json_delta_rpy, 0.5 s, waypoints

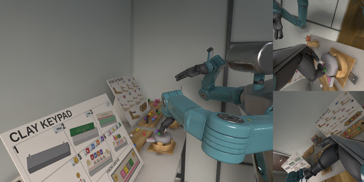R 478 -127 313, 30 95 -11, 86 -32 -39, 96, tips 15 -12 123, 21 106 124, 4 106 125. L 568 75 83, 49 -21 -85, 29 95 -7, 4, tips 18 -33 106, 18 -60 108, 6 -44 65. Camera 451 915 408, 27 -95 -18, -96 -27 0

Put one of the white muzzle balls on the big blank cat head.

{"right": {"position": {"x": -0.3, "y": 0.7, "z": 0.0}, "rotation": {"roll": 0.0, "pitch": -0.1, "yaw": 0.0}}, "left": {"position": {"x": 0.0, "y": 0.4, "z": -9.1}, "rotation": {"roll": 0.1, "pitch": 0.0, "yaw": 0.0}, "grip": 0.00, "thumb": {"thumb_x": 0.0, "thumb_y": -2.6, "thumb_z": -1.8}, "index": {"index_x": 1.1, "index_y": 3.5, "index_z": -1.5}, "middle": {"middle_x": 0.0, "middle_y": 0.0, "middle_z": -0.1}}}
